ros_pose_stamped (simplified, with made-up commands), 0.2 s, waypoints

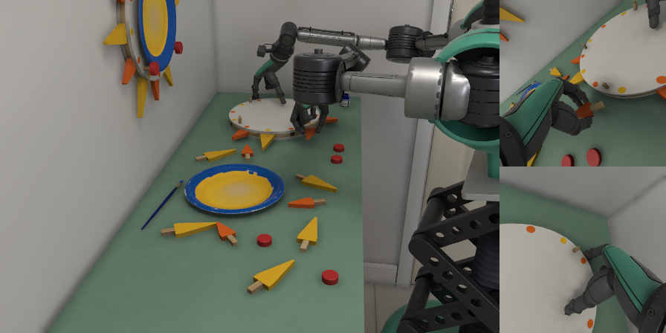R 698 -266 34, -19 5 -98, 94 -28 -20, 96, tips 16 -12 123, 24 106 124, 7 106 125, -10 40 66, -21 39 60. L 485 -80 47, -1 -1 -100, -93 -37 1, 24, tips 15 -27 124, 24 -67 125, 7 -67 125, -10 -43 56, -22 -41 51. Base. Camera 18 1131 603, 42 -78 -46, -89 -46 -3
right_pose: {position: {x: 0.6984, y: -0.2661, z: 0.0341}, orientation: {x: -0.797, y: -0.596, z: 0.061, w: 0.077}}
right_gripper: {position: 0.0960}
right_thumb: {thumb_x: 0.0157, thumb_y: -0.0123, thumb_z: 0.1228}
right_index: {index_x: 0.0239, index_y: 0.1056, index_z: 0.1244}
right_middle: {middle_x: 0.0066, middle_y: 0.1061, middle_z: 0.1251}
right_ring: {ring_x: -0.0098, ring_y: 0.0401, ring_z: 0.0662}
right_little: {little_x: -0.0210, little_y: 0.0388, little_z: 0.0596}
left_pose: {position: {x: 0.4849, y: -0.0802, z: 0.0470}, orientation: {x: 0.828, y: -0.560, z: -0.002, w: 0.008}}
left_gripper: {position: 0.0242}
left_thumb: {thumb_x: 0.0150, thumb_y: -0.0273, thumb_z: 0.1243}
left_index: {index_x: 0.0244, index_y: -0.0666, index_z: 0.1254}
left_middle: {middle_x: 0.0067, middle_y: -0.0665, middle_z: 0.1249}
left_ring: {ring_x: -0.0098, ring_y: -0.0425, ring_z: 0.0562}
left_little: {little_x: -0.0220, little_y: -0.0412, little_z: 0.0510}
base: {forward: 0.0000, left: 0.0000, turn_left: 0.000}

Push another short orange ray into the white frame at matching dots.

right_pose: {position: {x: 0.6986, y: -0.2662, z: 0.0342}, orientation: {x: -0.797, y: -0.596, z: 0.061, w: 0.077}}
right_thumb: {thumb_x: 0.0155, thumb_y: -0.0118, thumb_z: 0.1234}
right_index: {index_x: 0.0239, index_y: 0.1053, index_z: 0.1242}
right_middle: {middle_x: 0.0066, middle_y: 0.1058, middle_z: 0.1250}
right_ring: {ring_x: -0.0099, ring_y: 0.0402, ring_z: 0.0654}
right_little: {little_x: -0.0211, little_y: 0.0393, little_z: 0.0592}
left_pose: {position: {x: 0.4882, y: -0.0746, z: 0.0467}, orientation: {x: 0.877, y: -0.480, z: -0.003, w: 0.009}}
left_gripper: {position: 0.0102}
left_thumb: {thumb_x: 0.0159, thumb_y: -0.0391, thumb_z: 0.1212}
left_index: {index_x: 0.0233, index_y: -0.0594, index_z: 0.1237}
left_middle: {middle_x: 0.0064, middle_y: -0.0612, middle_z: 0.1232}
left_ring: {ring_x: -0.0099, ring_y: -0.0427, ring_z: 0.0561}
left_little: {little_x: -0.0211, little_y: -0.0399, little_z: 0.0521}
base: {forward: -0.0001, left: 0.0003, turn_left: 0.000}
